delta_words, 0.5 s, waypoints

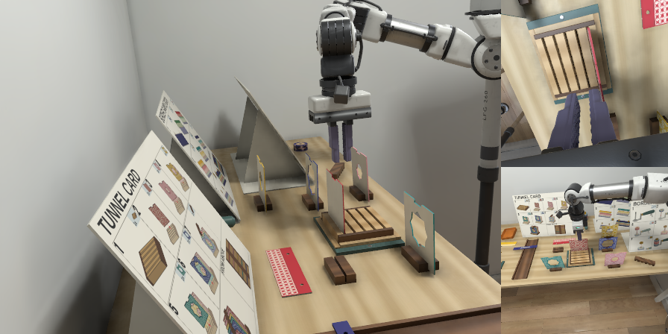R 154 271 924, 0 100 -1, -99 0 -13, 12. Base. Camera 1235, -3 29 96, 100 9 0

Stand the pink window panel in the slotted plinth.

R right 72 down 13 away 159 tipaway 1 open 22 B500500500
